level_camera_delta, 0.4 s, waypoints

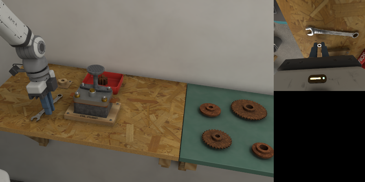R -253 652 897, 18 98 -3, 19 0 98, 12. Camera 685, 3 53 85, 100 -6 0

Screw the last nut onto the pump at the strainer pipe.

R547431540500500499498
